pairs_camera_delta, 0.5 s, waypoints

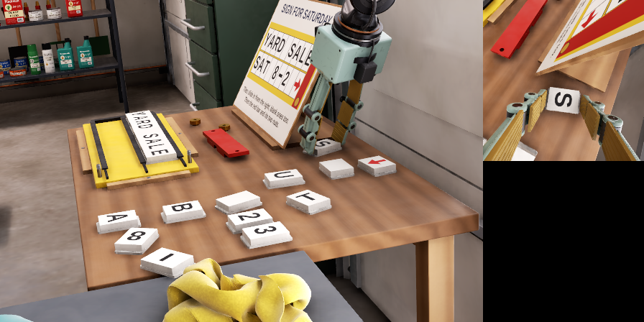R 168 -50 1496, -16 76 63, 83 -24 50, 69. Camera 456, -9 -95 -30

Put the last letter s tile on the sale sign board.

position x=+0 y=+0 z=+0 grip=-18
